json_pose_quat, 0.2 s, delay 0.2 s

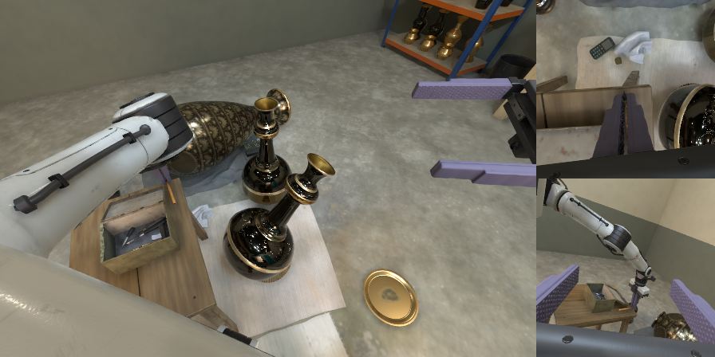R 465 -92 906, -21 97 -7, 96 22 18, 128. L 511 530 487, 10 11 -99, 76 -65 0, 5. Head 20 50. Camera 143 27 1106, 60 22 -77, 34 -94 0
{"right": {"position": [0.465, -0.092, 0.906], "rotation": [0.490, -0.405, -0.609, -0.474], "gripper": 0.128}, "left": {"position": [0.511, 0.530, 0.487], "rotation": [0.030, -0.907, -0.414, -0.066], "gripper": 0.005}, "head": [0.352, 0.871]}

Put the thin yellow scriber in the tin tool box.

{"left": {"position": [0.507, 0.529, 0.576], "rotation": [0.026, -0.932, -0.357, -0.063], "gripper": 0.000}}
